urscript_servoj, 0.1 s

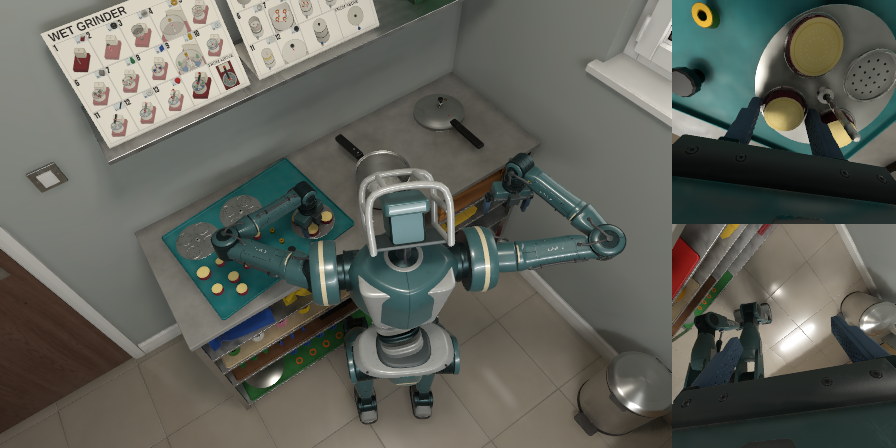R joints 35 103 -16 132 -69 97 -143, 275 -367 194, 0 0 -100, 0 -100 0, 110. L joints 79 65 -87 121 83 -87 108, 378 265 35, -1 0 -100, 79 -61 0, 55. Torso joints 357. Base. Camera -614 140 1498, 57 2 -82, -7 -100 -7
servoj([0.6128, 1.8033, -0.2777, 2.2985, -1.1958, 1.6953, -2.4915]) # right
rq_move(0) # right
servoj([1.3738, 1.1374, -1.5150, 2.1099, 1.4447, -1.5098, 1.8879]) # left
rq_move(127) # left
set_torso([0.357])
set_base([0.000, 0.000, 0.0000])

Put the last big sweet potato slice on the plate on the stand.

servoj([0.6135, 1.8040, -0.2788, 2.2987, -1.1957, 1.6947, -2.4920]) # right
servoj([1.3823, 1.1393, -1.5079, 2.1132, 1.4551, -1.5200, 1.8883]) # left
rq_move(115) # left
set_base([0.000, 0.000, 0.0002])
